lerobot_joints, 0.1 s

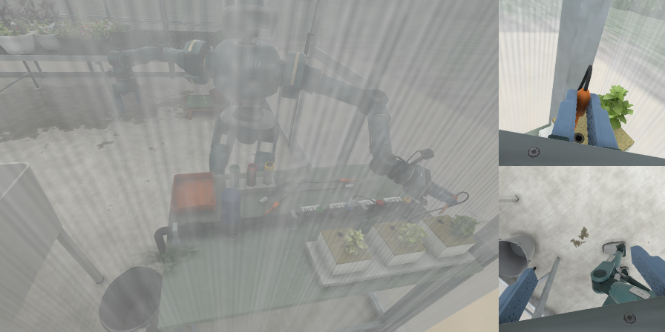R joints 97 129 -92 126 -91 96 -93, 170 -519 130, 0 0 -100, -100 0 0, 110. L joints 50 80 -64 82 5 -75 -79, 452 740 170, 24 94 -22, 97 -25 -1, 13. Torso joints 355. Base. Camera 1053 250 644, -76 -15 -63, -24 97 6
{"right_j1.pos": 97.4, "right_j2.pos": 128.8, "right_j3.pos": -91.5, "right_j4.pos": 125.7, "right_j5.pos": -91.3, "right_j6.pos": 96.2, "right_j7.pos": -93.0, "right_grip.pos": 100, "left_j1.pos": 49.7, "left_j2.pos": 80.0, "left_j3.pos": -63.6, "left_j4.pos": 82.4, "left_j5.pos": 4.8, "left_j6.pos": -74.5, "left_j7.pos": -79.2, "left_grip.pos": 12, "t1.pos": 354.5, "forward.pos": 0.0, "left.pos": 0.0, "turn_left.pos": 0.0}

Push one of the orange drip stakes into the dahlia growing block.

{"right_j1.pos": 97.4, "right_j2.pos": 128.8, "right_j3.pos": -91.6, "right_j4.pos": 125.7, "right_j5.pos": -91.3, "right_j6.pos": 96.2, "right_j7.pos": -93.0, "right_grip.pos": 100, "left_j1.pos": 50.0, "left_j2.pos": 79.3, "left_j3.pos": -63.5, "left_j4.pos": 81.4, "left_j5.pos": 4.5, "left_j6.pos": -74.3, "left_j7.pos": -79.5, "left_grip.pos": 0, "t1.pos": 354.6, "forward.pos": -0.1, "left.pos": 0.1, "turn_left.pos": 0.0}
